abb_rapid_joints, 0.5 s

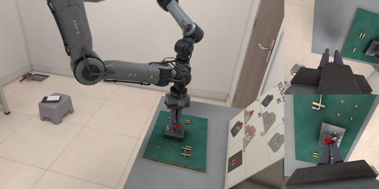R joints 2 -4 -37 79 16 -82 -91, 365 -10 71, 0 -1 -100, -92 -39 0, 13. L joints 46 41 -85 96 -66 -34 136, 362 202 122, 0 0 -100, 0 -100 0, 20. Torso joints 654. Base. Camera 380 -804 629, -18 85 -49, 97 22 3
T_ROB_R: MoveAbsJ [1.7,-3.6,-37.1,78.6,15.5,-82.0,-90.9], vmax, fine, tool0;
T_ROB_R: g_MoveTo 12.8;
T_ROB_L: MoveAbsJ [46.0,41.1,-84.9,96.1,-66.1,-34.2,136.0], vmax, fine, tool0;
T_ROB_L: g_MoveTo 19.7;
Set_torso [654.1];
Set_base [0.0,0.0,0.0];

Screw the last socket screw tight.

T_ROB_R: MoveAbsJ [1.8,-0.4,-36.0,80.6,-4.0,-82.2,-109.0], vmax, fine, tool0;
T_ROB_R: g_MoveTo 1.0;
